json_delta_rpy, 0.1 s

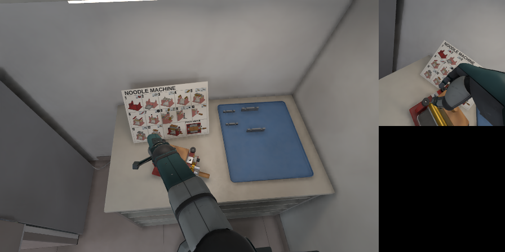R 265 -502 249, 19 -1 -98, 10 -99 3, 15, tips 15 26 124, 15 68 125, 7 43 74. Base. Camera 152 -139 1012, -5 -53 -85, -100 9 0

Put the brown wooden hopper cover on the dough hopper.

{"arm": {"position": {"x": 1.2, "y": -0.2, "z": -0.1}, "rotation": {"roll": 0.2, "pitch": -0.3, "yaw": 0.0}, "grip": 0.15}}
